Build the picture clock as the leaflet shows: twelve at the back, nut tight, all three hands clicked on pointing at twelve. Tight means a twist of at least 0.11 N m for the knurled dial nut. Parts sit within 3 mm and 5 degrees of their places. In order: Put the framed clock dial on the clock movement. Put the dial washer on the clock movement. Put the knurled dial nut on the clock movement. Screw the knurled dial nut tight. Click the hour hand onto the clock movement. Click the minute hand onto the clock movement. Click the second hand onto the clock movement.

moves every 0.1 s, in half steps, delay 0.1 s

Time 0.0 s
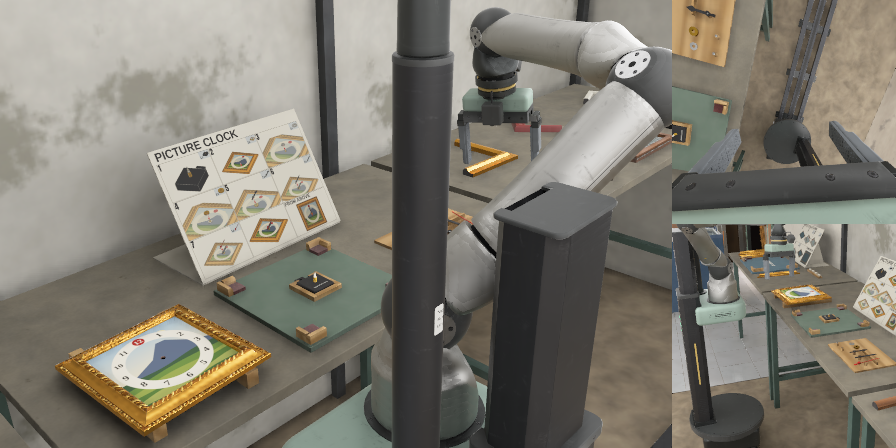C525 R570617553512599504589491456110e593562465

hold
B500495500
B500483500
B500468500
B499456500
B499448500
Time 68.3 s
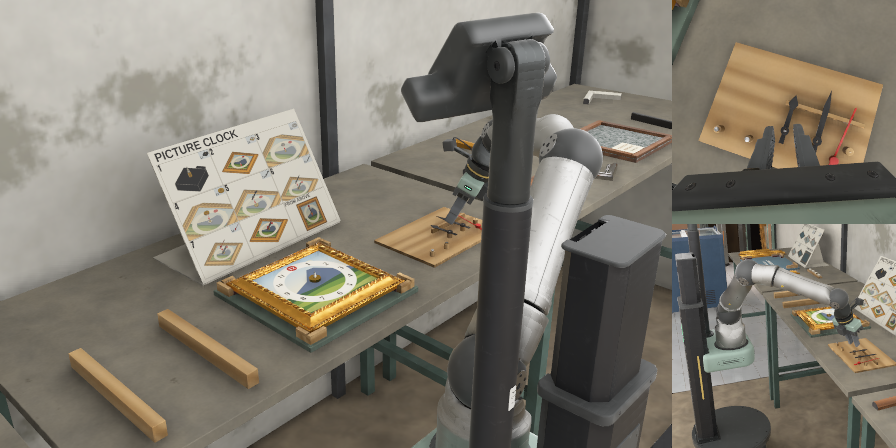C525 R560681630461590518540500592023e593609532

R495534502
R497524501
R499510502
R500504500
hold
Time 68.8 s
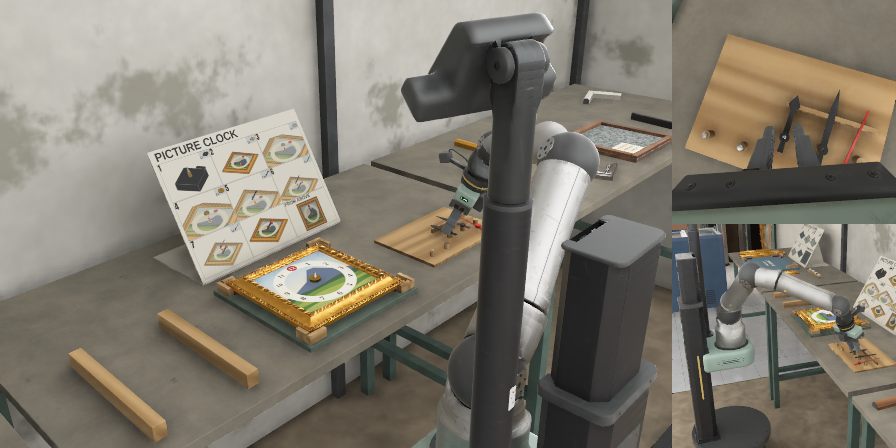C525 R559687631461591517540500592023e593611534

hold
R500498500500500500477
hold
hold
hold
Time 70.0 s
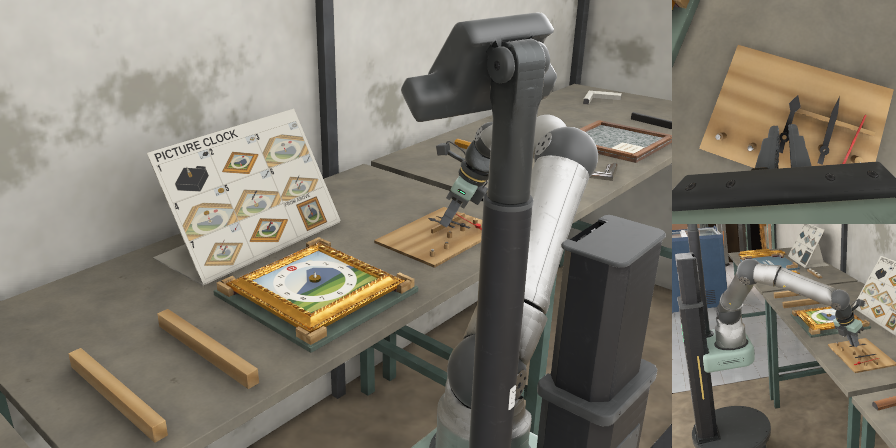C525 R554679627461590517540500592011e591606530

R418462439e467446453
R406476431e461446452
R404492428e459454456
R402500427e458458458
R400500426e454462461
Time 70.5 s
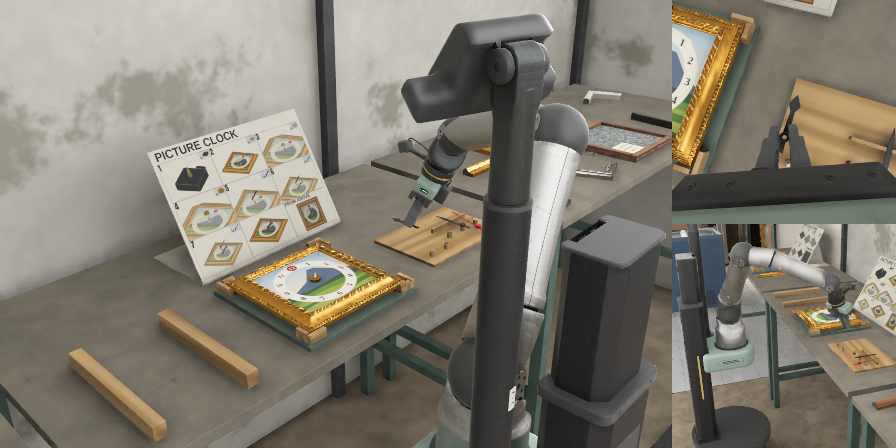C525 R529674608461591517540500592011e580592517

R402500427e454466462
R401500429500502500500e453470464
R401500429e450472465
R402500427e450476465
R404500428e453480469
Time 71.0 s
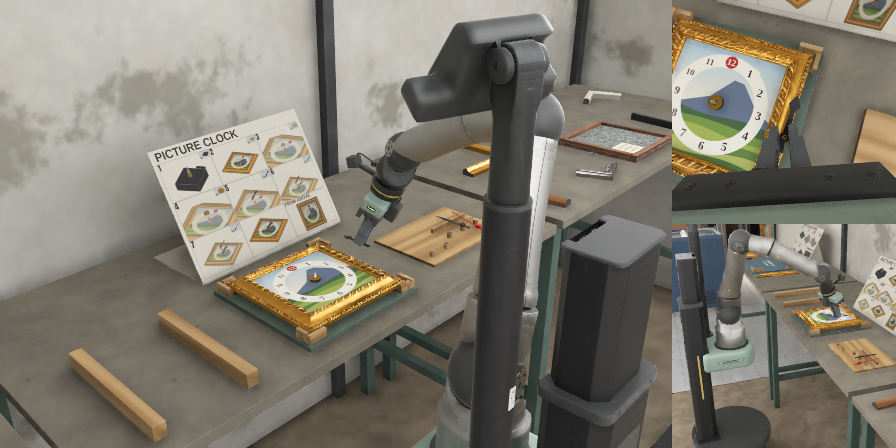C525 R501674588461591518541500591011e566584507

R410502433e457486475
R423508443
R441514456
R464514474
R482512487
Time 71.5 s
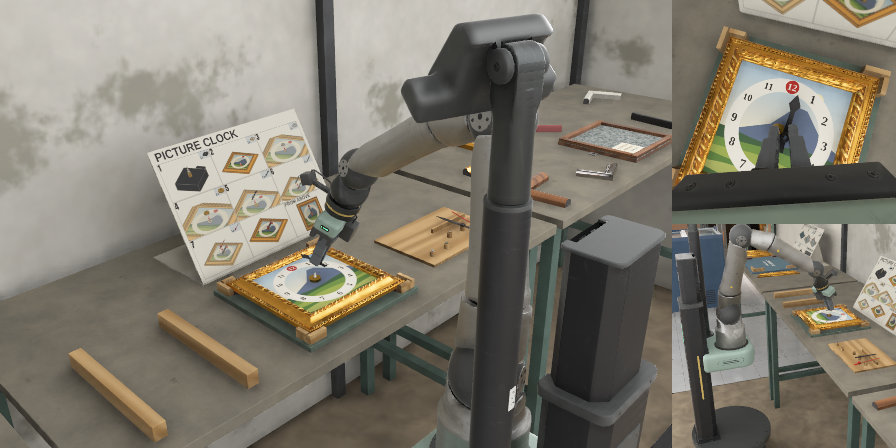C525 R483677574462591518541500591011e557581503

R494510495
R498508499
hold
hold
hold
R500504500
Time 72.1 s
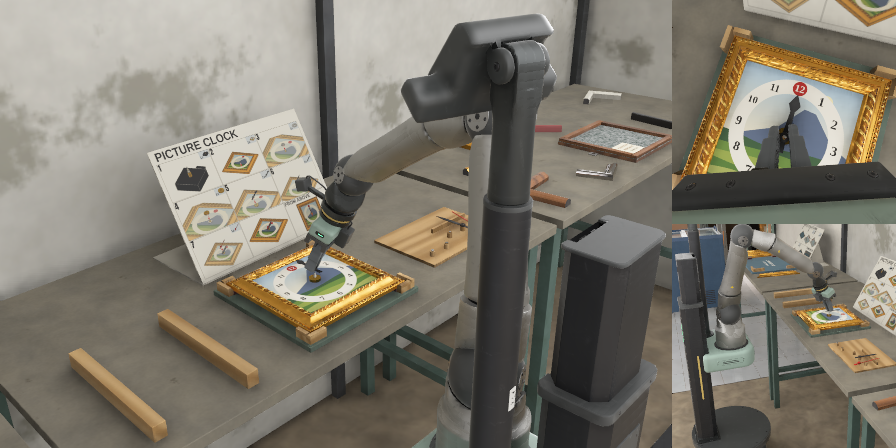C525 R482678573461591518541500591011e557581504

R500510500
R500514500
R500512500
R500510500
R500508500
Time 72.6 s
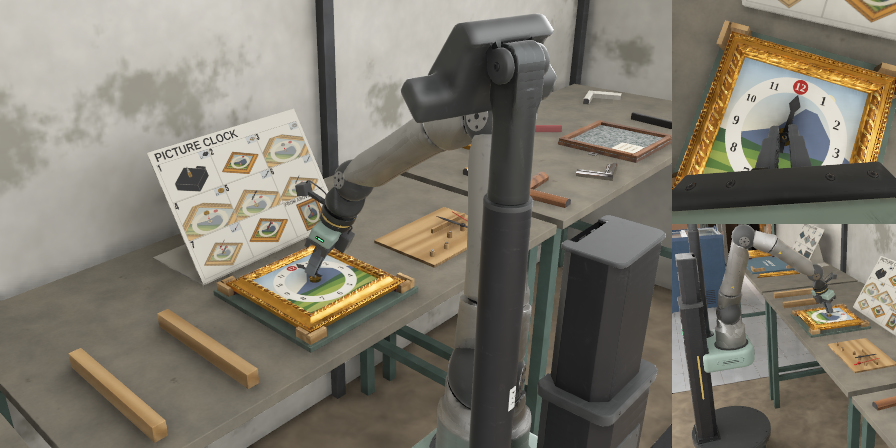C525 R482681573461591518541500591011e557582506

hold
hold
hold
R500506500
R500510500
R500514500
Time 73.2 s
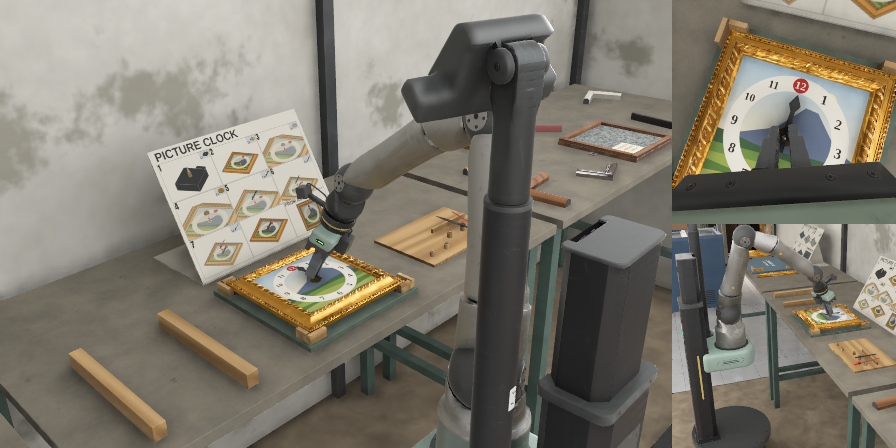C525 R482682573461590518541500591011e557582506

R500516500
R500518500498500499500
R500514500
R500506500
R500500500
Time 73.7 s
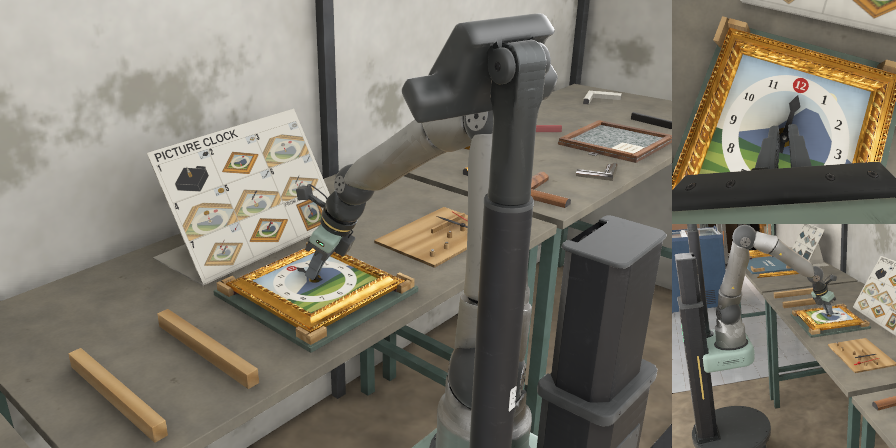C525 R482683573461590518541500591011e557582506

R500498500
hold
hold
R500498500500500500512
hold
hold
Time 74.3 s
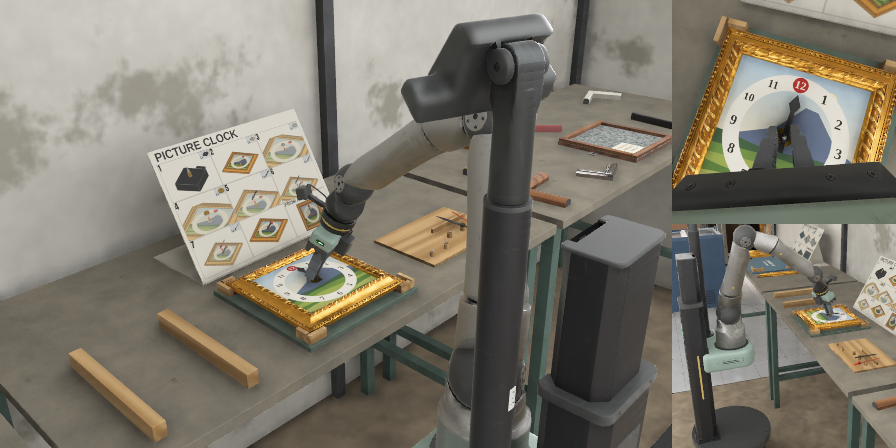C525 R482682573461591517541500591023e557582506

hold
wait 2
R502486501
R508472506e509496486
R533466524e520498490
R561466544e529500496
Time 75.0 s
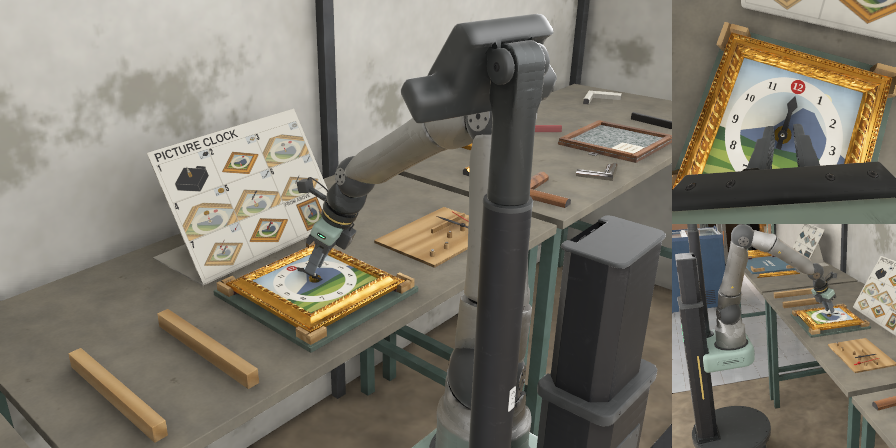C525 R485677576461591517541500591023e559582504

R583474559e539506507
R594486571e547514522
R601496577e552522531
R602500575e552526536
R604500576e554528536
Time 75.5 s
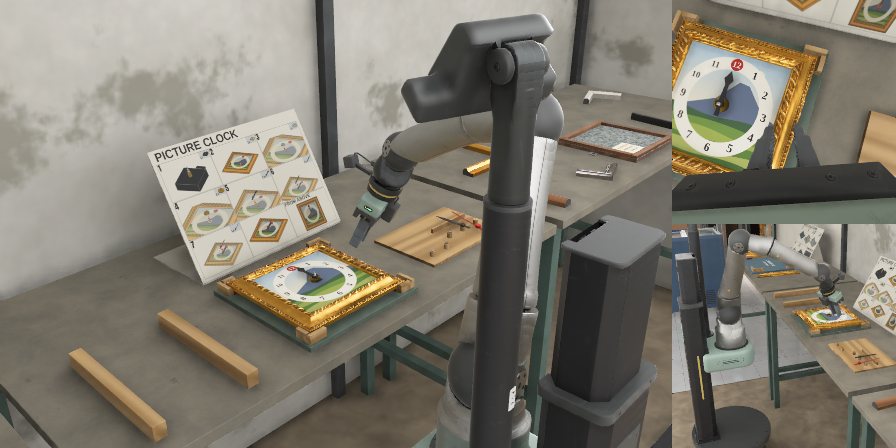C525 R511674595461591517541500591023e572586510

R604500576502500501500
R602502575
R602502575
R599500576500500500500e547548545
R601502577e548554547
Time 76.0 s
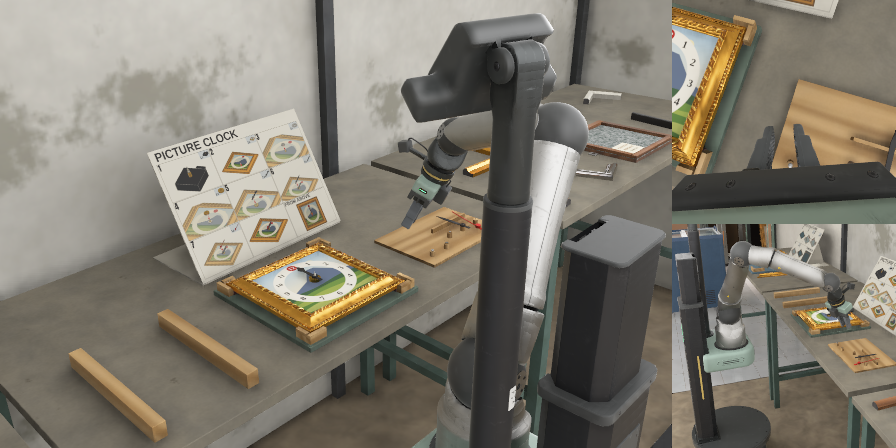C525 R540673616461590517540500591023e585597522

R602508575e540556550
R598514573502500501500
R588520566
R575524556500500500500
R553518538
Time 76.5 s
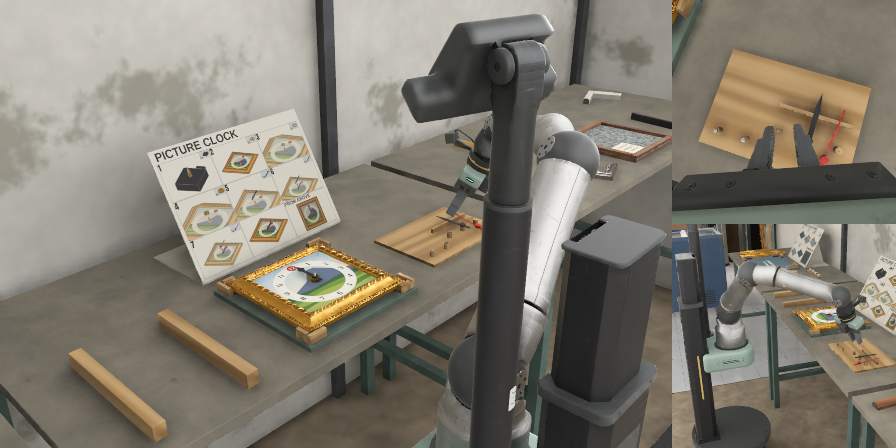C525 R565678635460590517540501592023e594613536

R531512524
R515504511
hold
hold
hold
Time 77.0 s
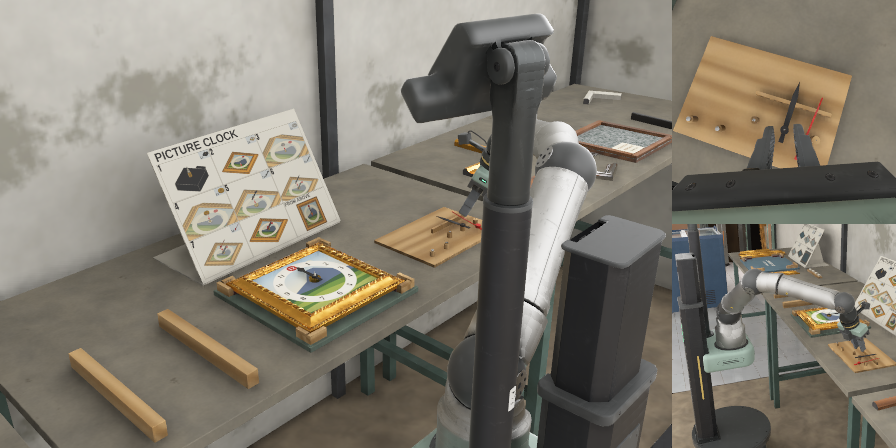C525 R570679638460590517540500592023e594617538

R495512502
R489524504
R489534504e508514506
R495534502
R499524502
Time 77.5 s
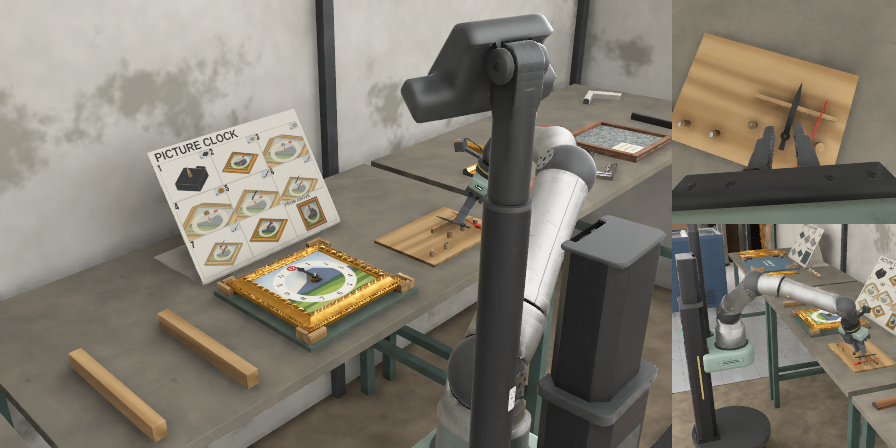C525 R568686639460590517540500592023e595619540

R497510501
R500506500
hold
R500500500
R500498500500500500477
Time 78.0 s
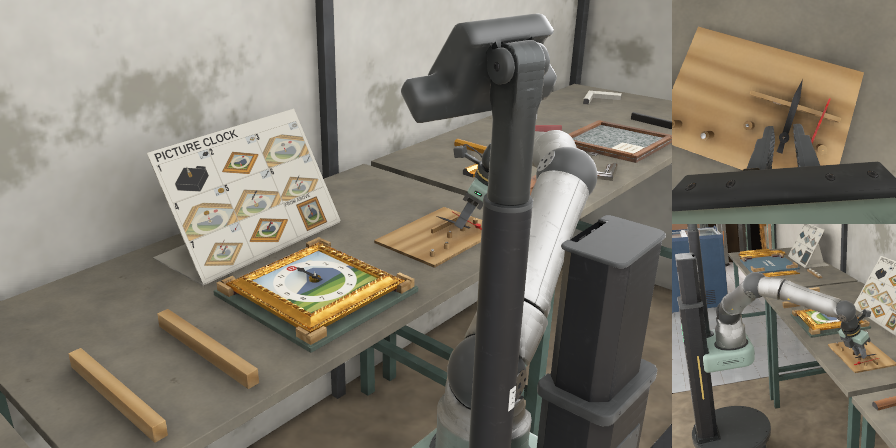C525 R568687639460590517540500592023e595619540

hold
hold
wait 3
R498488499
R497474496
R482460487
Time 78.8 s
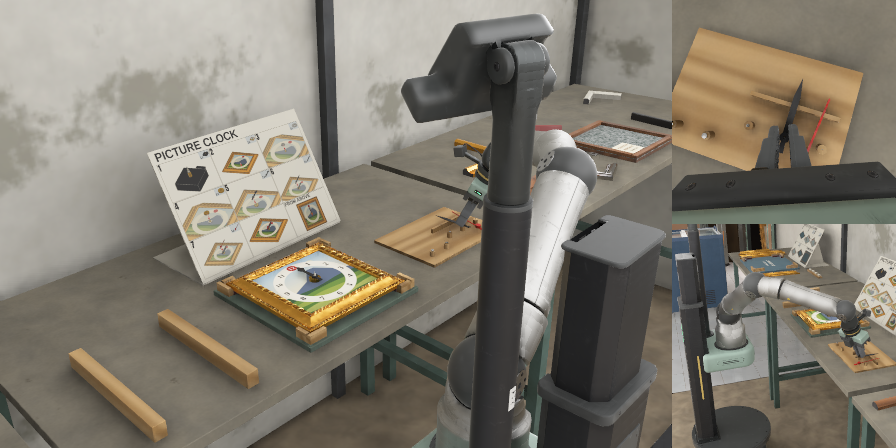C525 R568685639460590517540500592011e595618539

R464454474
R440454454
R421460438e480436449
R409476430e477440447
R406492429e470446451
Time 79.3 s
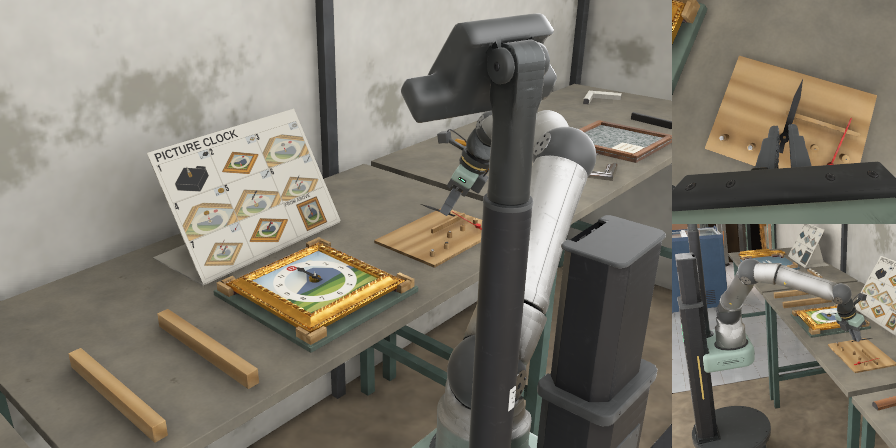C525 R552674627460590518540500591011e589603528

R405498426e465450452
R405498426e462454455
R402500427e458458458
R402500427e457462460
R405500426e454464461
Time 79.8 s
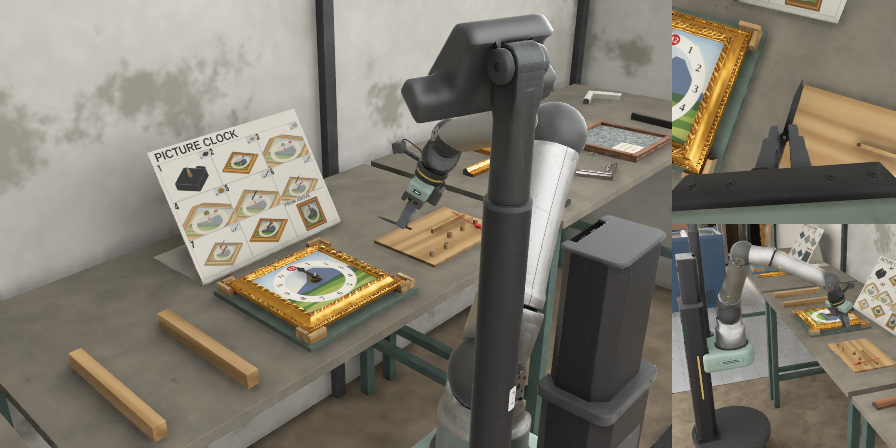C525 R525674607460590518540500591011e578590515

R405500426e452468462
R402500427500502500500e453472464
R404500428e453476464
R407500429e454480467
R411502431
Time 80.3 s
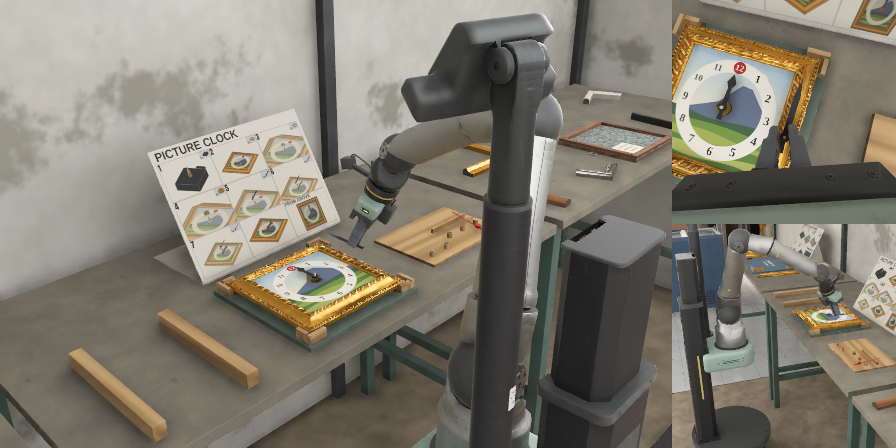C525 R498674586461590518541500591011e564583505

R425508442
R443514457
R465516475
R482512487
R494508495
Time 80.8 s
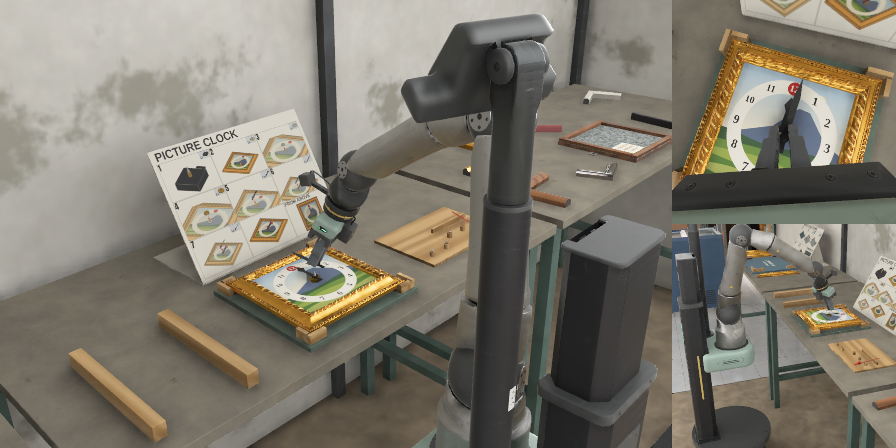C525 R482677574461590518541500591011e557581503

R498506499
hold
hold
hold
R500504500
R500506500
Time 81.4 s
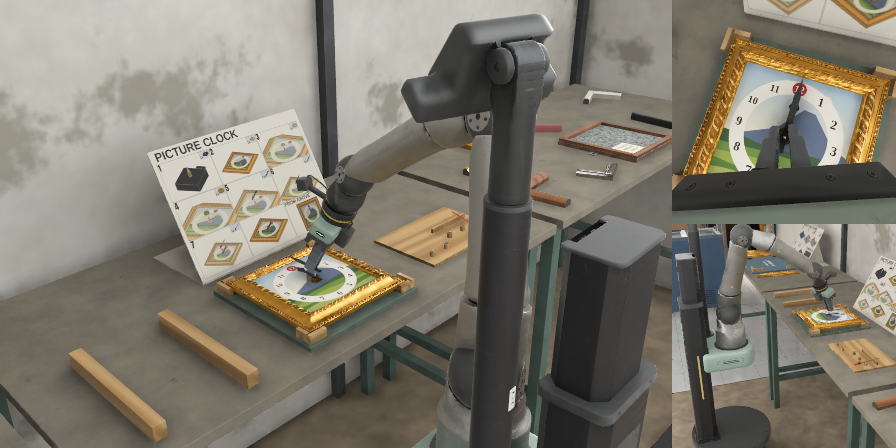C525 R482678573460590518541500591011e557581503

R500508500
R500508500
R500508500
R500506500
R500504500
